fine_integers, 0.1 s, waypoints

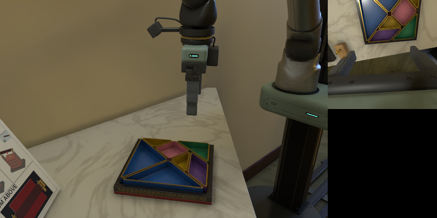R 655 46 218, 0 0 -100, -79 -61 0, 110. Camera 1093 437 449, -61 -68 -40, -74 67 -1
65467,4598,21819,28201,-13839,-1,10983

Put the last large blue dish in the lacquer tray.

done
